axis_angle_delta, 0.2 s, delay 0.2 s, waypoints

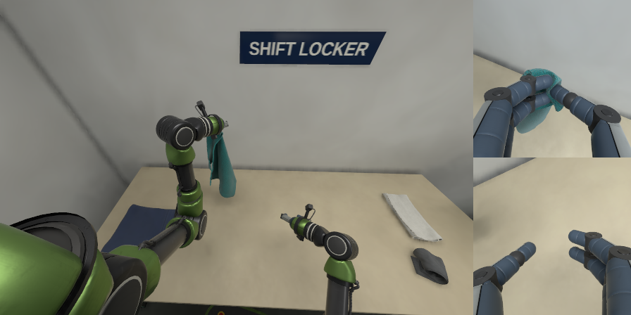R 501 -127 1012, 65 15 -74, 3 -98 -18, 40, tips 0 -29 146, 12 28 147, -12 28 147. L 611 237 1339, 80 18 -58, 40 -87 28, 0, tips 0 6 142, 12 -8 144, -12 -8 144. Base. Head 15 42. Camera 114 22 1670, 72 19 -67, 26 -97 0

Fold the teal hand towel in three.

right thumb: 0.0 0.0 0.0; index: 0.0 0.0 0.0; middle: 0.0 0.0 0.0
left rotation: -0.27 0.87 -0.41 0.6; thumb: 0.0 -1.4 -0.8; index: 0.0 1.1 -0.5; middle: 0.0 1.2 -0.5
base: 0.0 0.0 0.0
head: 1.0 0.3
